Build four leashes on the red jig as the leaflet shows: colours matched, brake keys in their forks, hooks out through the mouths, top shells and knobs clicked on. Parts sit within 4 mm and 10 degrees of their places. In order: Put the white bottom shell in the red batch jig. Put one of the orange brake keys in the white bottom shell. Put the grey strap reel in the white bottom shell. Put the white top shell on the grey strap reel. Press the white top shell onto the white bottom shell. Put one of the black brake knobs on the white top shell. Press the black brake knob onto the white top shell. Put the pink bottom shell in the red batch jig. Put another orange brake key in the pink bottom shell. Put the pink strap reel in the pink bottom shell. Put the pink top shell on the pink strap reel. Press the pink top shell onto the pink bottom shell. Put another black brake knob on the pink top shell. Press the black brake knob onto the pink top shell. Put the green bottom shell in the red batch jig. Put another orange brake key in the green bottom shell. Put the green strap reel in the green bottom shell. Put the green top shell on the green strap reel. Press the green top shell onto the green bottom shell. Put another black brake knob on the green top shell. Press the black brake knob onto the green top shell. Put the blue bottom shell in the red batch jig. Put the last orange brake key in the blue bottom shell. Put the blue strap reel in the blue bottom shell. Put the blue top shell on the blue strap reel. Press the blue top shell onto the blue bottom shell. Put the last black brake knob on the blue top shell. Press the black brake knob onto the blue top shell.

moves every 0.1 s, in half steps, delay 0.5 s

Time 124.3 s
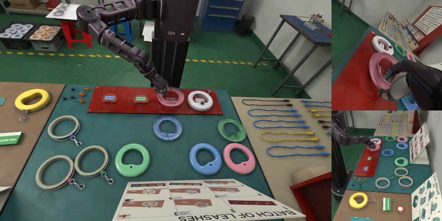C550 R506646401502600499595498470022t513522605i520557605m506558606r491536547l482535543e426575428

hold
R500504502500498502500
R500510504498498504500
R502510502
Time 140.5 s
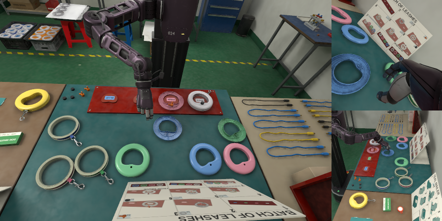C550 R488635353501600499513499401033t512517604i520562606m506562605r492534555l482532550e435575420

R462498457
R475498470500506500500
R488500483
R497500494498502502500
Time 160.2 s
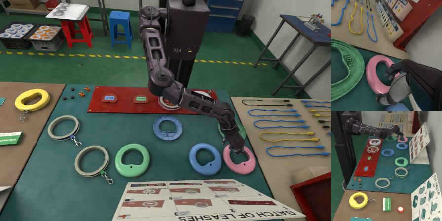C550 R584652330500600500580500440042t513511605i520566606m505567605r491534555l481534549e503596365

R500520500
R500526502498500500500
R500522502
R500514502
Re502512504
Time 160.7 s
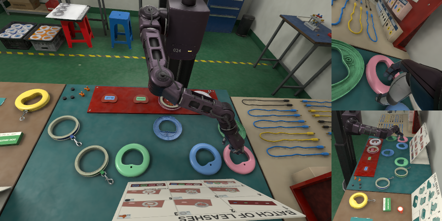C550 R584652330500600500579500439042t513511605i520566606m505567605r491534555l481534549e503596365

R502502502
hold
hold
Rt500505500i500495500m501495500l501499501
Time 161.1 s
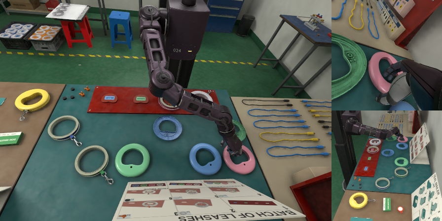C550 R584657330500600500579500439042t513511605i520566606m505567605r491534555l481534549e503599366

hold
Ri500494500
Rt500504500i500494500m500495500
Rt500504500i500494500m500495500
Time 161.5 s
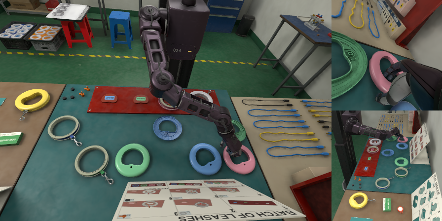C550 R584658330500600500579500439042t513511605i520566606m505567605r491534555l481534549e504600366

Rt500505500i500494500
Rt500505500i500493500m500495500
Rt500500499i500498499m500495500
Rm500498500
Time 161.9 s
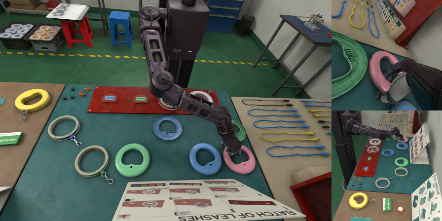C550 R584658330500600500579500439033t513516605i520561606m506562605r492534556l482533550e504600366

Rt500507499i499496499
Rt501513498i499494499m499499499r500500498l500500498
Rt501515497m499497498l501500498
R500496502t501513497i499493498m499496498r500500497
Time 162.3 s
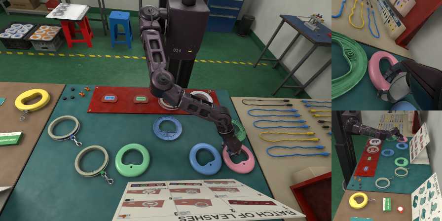C550 R584658330500600500579500439025t513519605i520555606m506557605r492534556l482533550e504600366

R500482502m500495498l501500498
R500464502r500500498
R494440503r500500498l500500498
R484422505
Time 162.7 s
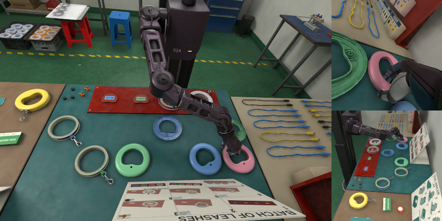C550 R584658330500600500579500439023t513520605i520555606m505556605r492534555l482533549e504600366

R459418510500502500500r500500498l500500498
R431426514500506500500
R409448518500508500500r500500498l500501498e403470491
R395470521500508502500e396478499
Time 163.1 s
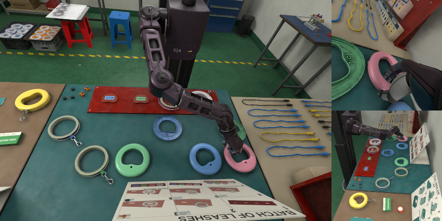C550 R584653330500600500579500439023t513520604i520555606m505556605r492534552l483533547e503599366

R389488522500508502500e392488510
R388498524500510502500r500501498l500501499
R388500524500510500500
R388502524500508500500
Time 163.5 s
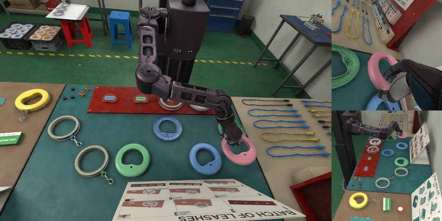C550 R571636332501600499577499436023t513520604i520555606m506556605r492533550l482533545e486590362

R388502522500508502500
R389502522500508502500
R390502524500510502500e403486561
R390500524500510502500t501511498r500501499l500501499e411480566
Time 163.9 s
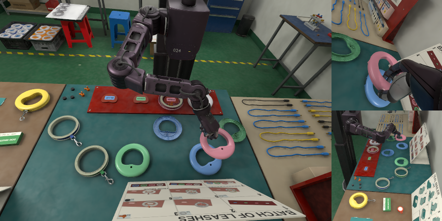C550 R550634336500600498573499432023t513520604i520555606m506556605r492534548l482534544e469588364

R393500521498508502500e414480574
R399502521498508502500
R415500518500508500500
R431500514500506500500
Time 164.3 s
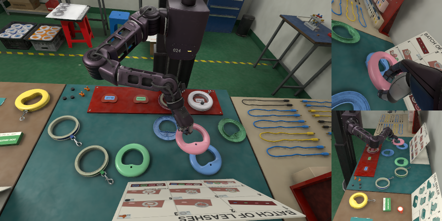C550 R526635340500600497569498427023t513520604i520555606m506556605r492534548l482535543e447588373

R453500510
R468500507500502502500
R484498503
hold
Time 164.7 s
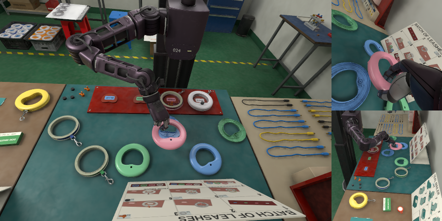C550 R503635345499600496564498423023t512520605i520555606m505556605r492535547l482536542e429584388

hold
R502500500
hold
hold
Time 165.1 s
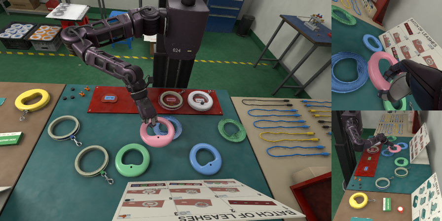C550 R493635346499600496562498421023t512520605i520555606m505556605r492535547l482536542e421582398

B497501500
B489504500
B477508500
B466512500
R503494510 B456515501
B448518501
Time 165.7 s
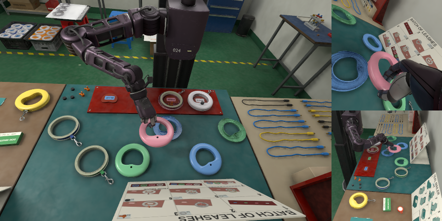C550 R493635346498600496562498421023t512520605i520555606m505556605r492535547l482536542e421582399

B443520500
B441521500
B441521501
B444520501
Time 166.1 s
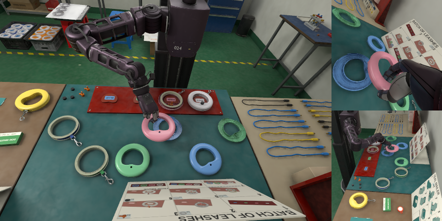C550 R496635358498600496562498421023t512520605i520555606m505556605r492535547l482536542e425582413

B449518500
Rt502512497r499501500 B457515500
B465512500
B476508500
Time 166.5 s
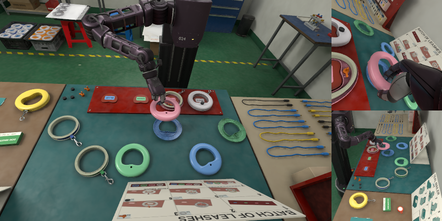C550 R504635384498600496562498422023t512520605i520555606m505556605r492535547l482536542e433582439

B488504500
hold
hold
hold
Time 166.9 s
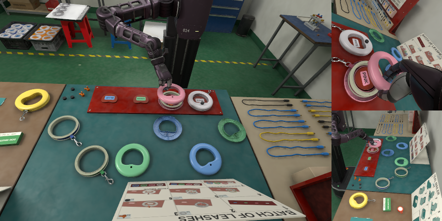C550 R510634404498600496562498422023t512520605i520555606m505556605r492535547l482536542e438582456

hold
R504500504
R506512501
R506528501
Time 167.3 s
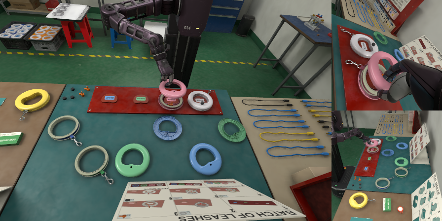C550 R512635410498600496562498422023t513520604i520555606m505556605r491536547l482536542e440582462

R504542502
R504548502
R504542502
R502530502
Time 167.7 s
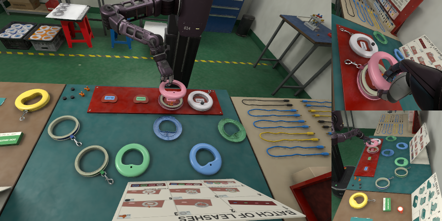C550 R512635410498600496562498422023t513520604i520555606m505556605r491536547l482536542e440582462

R500516502
hold
hold
hold
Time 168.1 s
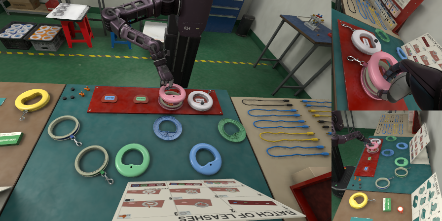C550 R513643410498600496562498422023t513520604i520555606m505556605r491536547l482536542e441586461

hold
R502498500
R502498498
hold
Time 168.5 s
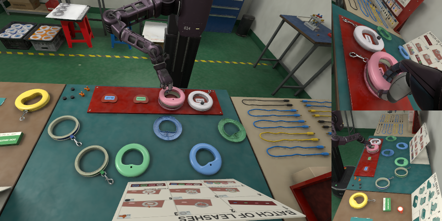C550 R513647410498600496562498422023t513520604i520555606m505556605r491536547l482536542e441588461

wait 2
R500504502500506498500
R500508500500508496500
R500512500500506498500
R500514500
R502514502
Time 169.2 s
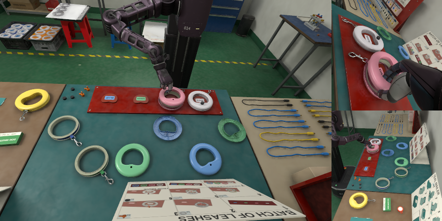C550 R513647410498600496562498422023t513520604i520555606m505556605r491536547l482536542e441588461

R502512502
R502510502
R502510502
R502508502
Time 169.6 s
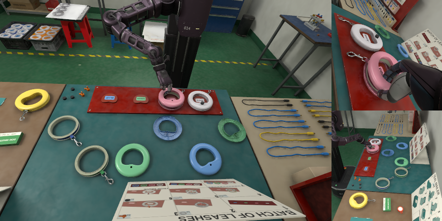C550 R512649410500600496559497419023t513520604i520555606m505556605r491536547l482536542e441589462

R502504500
hold
hold
hold
